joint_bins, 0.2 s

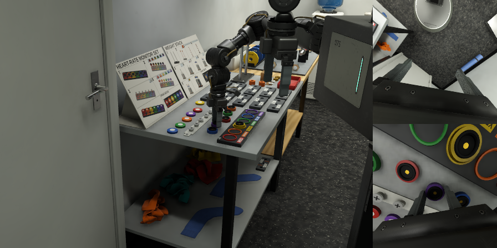R joints 91 74 -120 104 -62 -6 109, 383 -527 19, 0 0 -100, -17 99 0, 46. L joints 155 13 -125 125 -39 43 -158, 371 110 385, 0 0 -100, 0 100 0, 110. Torso joints 745. Base. Camera 696 990 656, -11 -92 -39, -99 11 2

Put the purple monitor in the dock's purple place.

128 128 128 128 128 128 128 80 128 128 128 128 128 128 128 255 128 128 128 128
